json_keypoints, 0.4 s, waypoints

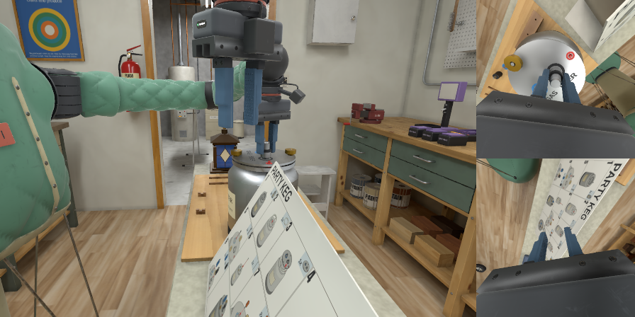R 591 -135 1144, -1 0 -100, 75 67 0, 34. L 655 166 1027, 0 0 -100, -84 -54 0, 26. Base. Camera 598 -499 1189, -2 96 -27, 100 2 1
{"right": {"points": [592.1, -135.7, 1263.6, 571.2, -153.4, 1143.6, 611.4, -117.4, 1143.5]}, "left": {"points": [655.1, 165.4, 1147.2, 635.9, 153.5, 1027.2, 674.3, 177.9, 1027.3]}, "base": [0.0, 0.0, 0.000]}

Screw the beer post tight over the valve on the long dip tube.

{"right": {"points": [592.5, -135.7, 1263.7, 571.6, -153.4, 1143.8, 611.9, -117.5, 1143.6]}, "left": {"points": [655.8, 165.3, 1146.8, 629.9, 149.6, 1026.8, 681.3, 181.5, 1026.8]}, "base": [0.1, 0.0, 0.000]}
